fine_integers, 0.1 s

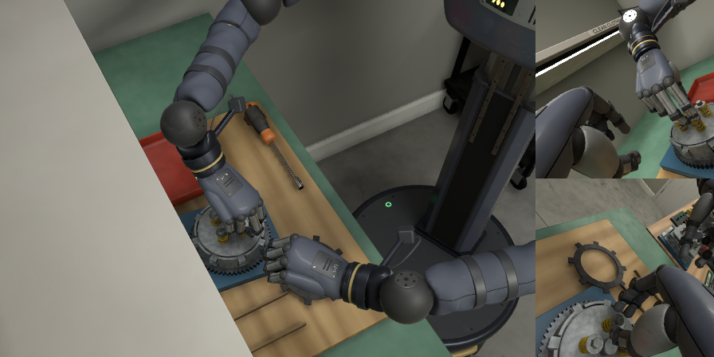R 556 -211 115, 0 0 -100, 6 100 0, 17, tips 15 31 124, 23 62 125, 6 63 125, -10 41 65, -21 39 60. L 612 -91 181, 15 -60 -79, -19 76 -62, 13, tips 15 -27 124, 15 -66 125, 7 -43 74, -10 -40 66, -21 -39 60. Base. Camera 999 203 1117, -44 -36 -82, -63 78 0
55557,-21064,11519,-946,-31360,42,1676,1511,3100,12434,2350,6230,12493,632,6320,12500,-976,4084,6511,-2149,3902,5966,61175,-9123,18115,-3514,28780,-9911,1256,1474,-2723,12398,1519,-6618,12499,655,-4341,7401,-960,-4047,6605,-2139,-3894,5968,0,0,0

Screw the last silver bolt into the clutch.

55638,-20950,11382,4792,-31049,19,847,1510,3593,12434,2350,5867,12493,631,5976,12500,-977,3989,6618,-2101,3917,5925,61160,-9088,18085,-3509,28784,-9923,1262,1488,-2719,12396,1506,-6642,12498,647,-4327,7364,-962,-4033,6578,-2121,-3896,5978,4,0,3
